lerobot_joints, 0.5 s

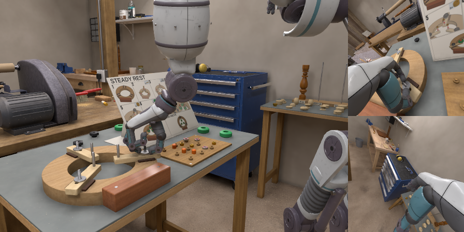R joints 113 22 -60 113 67 -115 78, 599 53 573, 0 0 -100, 100 0 0, 119, tips 21 -14 152, 30 130 154, 6 130 155. L joints 67 133 -136 124 -22 -37 159, -87 716 53, 0 0 -100, -16 -99 0, 11, tips 25 -35 133, 27 -77 136, 9 -56 80. Torso joints 517. Base. Camera -887 663 373, 97 -5 -24, -5 -100 0
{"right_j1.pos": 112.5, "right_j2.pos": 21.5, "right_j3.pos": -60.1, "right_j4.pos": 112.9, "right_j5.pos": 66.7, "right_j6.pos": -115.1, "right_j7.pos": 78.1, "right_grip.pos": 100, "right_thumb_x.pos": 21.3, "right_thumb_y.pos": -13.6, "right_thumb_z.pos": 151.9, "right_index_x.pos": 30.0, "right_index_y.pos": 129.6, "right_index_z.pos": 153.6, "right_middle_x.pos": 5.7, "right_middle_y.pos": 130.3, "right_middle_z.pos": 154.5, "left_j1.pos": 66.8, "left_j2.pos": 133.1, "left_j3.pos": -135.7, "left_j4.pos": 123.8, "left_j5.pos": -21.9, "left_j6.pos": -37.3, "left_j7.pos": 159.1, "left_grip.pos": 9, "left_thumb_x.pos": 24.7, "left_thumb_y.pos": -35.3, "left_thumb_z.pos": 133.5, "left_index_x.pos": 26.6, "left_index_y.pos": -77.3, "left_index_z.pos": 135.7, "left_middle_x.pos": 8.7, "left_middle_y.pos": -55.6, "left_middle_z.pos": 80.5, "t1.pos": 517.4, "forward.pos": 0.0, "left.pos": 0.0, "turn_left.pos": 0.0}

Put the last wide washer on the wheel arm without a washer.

{"right_j1.pos": 112.6, "right_j2.pos": 21.5, "right_j3.pos": -60.1, "right_j4.pos": 112.9, "right_j5.pos": 66.7, "right_j6.pos": -115.2, "right_j7.pos": 78.1, "right_grip.pos": 100, "right_thumb_x.pos": 21.2, "right_thumb_y.pos": -13.5, "right_thumb_z.pos": 151.9, "right_index_x.pos": 30.0, "right_index_y.pos": 129.5, "right_index_z.pos": 153.6, "right_middle_x.pos": 5.7, "right_middle_y.pos": 130.2, "right_middle_z.pos": 154.5, "left_j1.pos": 67.0, "left_j2.pos": 132.8, "left_j3.pos": -136.0, "left_j4.pos": 123.6, "left_j5.pos": -21.9, "left_j6.pos": -37.5, "left_j7.pos": 159.1, "left_grip.pos": 7, "left_thumb_x.pos": 24.7, "left_thumb_y.pos": -36.2, "left_thumb_z.pos": 133.6, "left_index_x.pos": 26.7, "left_index_y.pos": -76.2, "left_index_z.pos": 135.5, "left_middle_x.pos": 8.7, "left_middle_y.pos": -55.7, "left_middle_z.pos": 80.4, "t1.pos": 517.4, "forward.pos": 0.0, "left.pos": 0.0, "turn_left.pos": 0.0}
